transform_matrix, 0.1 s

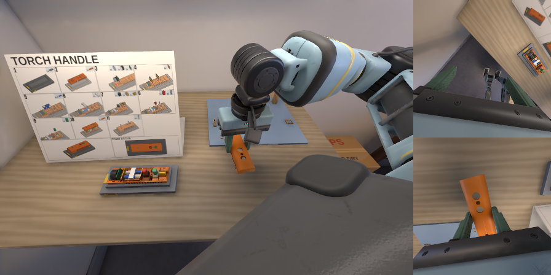R 388 -263 83, 0 0 -100, 42 91 0, 43. L 469 288 265, 0 0 -100, 0 -100 0, 110. Base. Head -34 48. Camera 219 -45 412, 55 -38 -74, -56 -83 0
right matrix: -0.910 0.415 -0.001 0.388 0.415 0.910 -0.004 -0.263 -0.001 -0.004 -1.000 0.083; gripper: 0.043
left matrix: 1.000 0.000 -0.001 0.469 0.000 -1.000 0.000 0.288 -0.001 0.000 -1.000 0.265; gripper: 0.110
base: 0.000 0.000 0.000
head: -0.599 0.840

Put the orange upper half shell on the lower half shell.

right matrix: -0.993 0.120 -0.003 0.390 0.120 0.993 -0.002 -0.212 0.003 -0.002 -1.000 0.087; gripper: 0.034
left matrix: 1.000 0.000 -0.001 0.469 0.000 -1.000 -0.001 0.289 -0.001 0.001 -1.000 0.265
